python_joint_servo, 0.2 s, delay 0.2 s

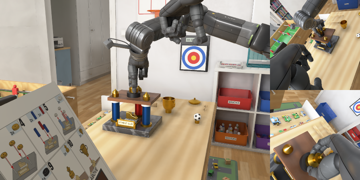R joints 121 33 -118 86 85 -103 136, 560 -295 901, 0 0 -100, 0 -100 0, 27, tips 14 25 124, 24 66 125, 6 67 125, -10 43 56, -22 42 51. L joints 115 34 -72 99 108 -76 14, 449 24 1079, -12 -6 -99, -50 87 0, 28, tips 16 -17 107, 16 -76 108, 6 -44 74, -10 -40 66, -21 -39 60. Torso joints 189. Base. Camera 596 604 1125, -4 -97 -25, -100 5 0
right.servo_j([2.118, 0.578, -2.065, 1.493, 1.476, -1.804, 2.366])
right.gripper.move(0.027)
right.move_thumb(0.014, 0.025, 0.124)
right.move_index(0.024, 0.066, 0.125)
right.move_middle(0.006, 0.067, 0.125)
right.move_ring(-0.010, 0.043, 0.056)
right.move_little(-0.022, 0.042, 0.051)
left.servo_j([2.007, 0.590, -1.258, 1.728, 1.890, -1.329, 0.240])
left.gripper.move(0.028)
left.move_thumb(0.016, -0.017, 0.107)
left.move_index(0.016, -0.076, 0.108)
left.move_middle(0.006, -0.044, 0.074)
left.move_ring(-0.010, -0.040, 0.066)
left.move_little(-0.021, -0.039, 0.060)
torso.move(0.189)
base.move(0.000, 0.000, 0.000)

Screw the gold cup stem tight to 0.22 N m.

right.servo_j([2.125, 0.593, -2.064, 1.521, 1.454, -1.785, 2.323])
right.gripper.move(0.030)
right.move_thumb(0.014, 0.023, 0.124)
right.move_index(0.024, 0.069, 0.125)
right.move_middle(0.006, 0.069, 0.125)
right.move_little(-0.021, 0.041, 0.051)
left.gripper.move(0.027)
